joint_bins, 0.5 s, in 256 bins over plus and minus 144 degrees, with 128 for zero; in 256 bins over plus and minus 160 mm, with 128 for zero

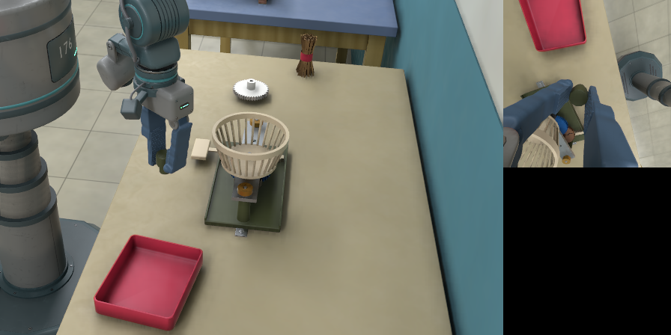R joints 38 45 109 0 25 -94, 434 -321 126, 0 0 -100, -82 57 0, 25. Torso joints 256. Camera 656 -1173 771, -7 80 -60, 99 12 5

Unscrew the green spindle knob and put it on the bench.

130 137 126 128 121 125 0 128
